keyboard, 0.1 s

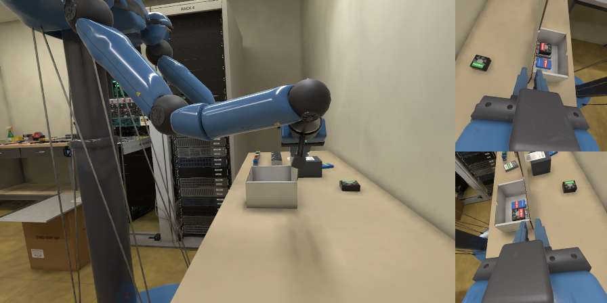R 182 110 648, 14 55 82, 98 0 -17, 18. L 246 110 1005, -14 58 -80, -99 0 17, 18. Base. Camera 304, -1 16 99, 100 6 0

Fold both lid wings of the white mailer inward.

R> d2 f1 w9 k1 j1 L> s2
